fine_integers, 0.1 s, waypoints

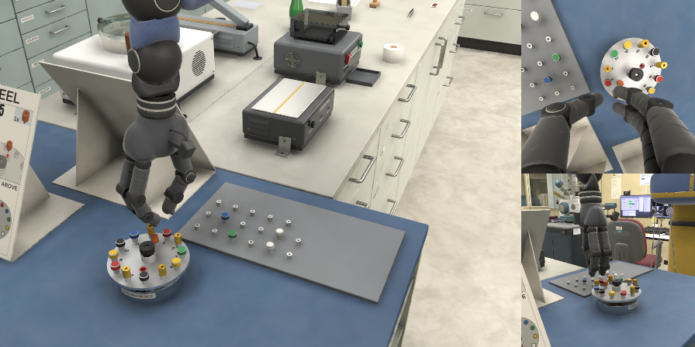R 893 19 105, 5 8 -100, 48 87 10, 15, tips 0 -19 177, 15 18 179, -15 18 178. Base. Camera 490 668 659, 27 -79 -55, -95 -32 0
89280,1872,10486,7767,30127,1455,1514,0,-1949,17697,1517,1835,17864,-1517,1795,17792,0,0,0

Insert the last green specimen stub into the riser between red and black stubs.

83826,-1864,10436,4151,30998,1452,1489,0,-1873,17696,1517,1754,17859,-1517,1740,17823,6,7,1
